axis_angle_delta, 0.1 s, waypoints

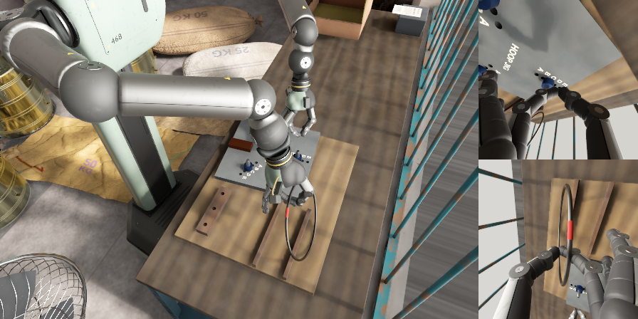R 711 -93 213, 32 6 -94, -88 -36 -32, 0, tips 0 -6 144, 23 77 145, 0 7 147, -23 78 145. L 569 210 104, 25 -32 -91, 65 76 -9, 0, tips 0 8 144, 23 -91 138, 0 -6 146, -23 -91 138. Base. Camera 877 -510 929, -39 49 -78, 82 57 -6

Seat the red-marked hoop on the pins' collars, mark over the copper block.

right position: -4.1 -3.4 -3.0; rotation: -0.51 0.59 0.63 10.5; thumb: 0.0 0.1 -0.1; index: 0.0 0.7 -0.3; middle: 0.0 -0.7 -0.3; ring: 0.0 0.7 -0.3
left position: 0.0 -0.1 0.0; rotation: 0.19 0.03 0.98 0.7; thumb: 0.0 -0.1 -0.1; index: 0.0 0.1 0.0; middle: 0.0 0.2 -0.1; ring: 0.0 0.1 0.0
base: 0.0 0.0 0.0
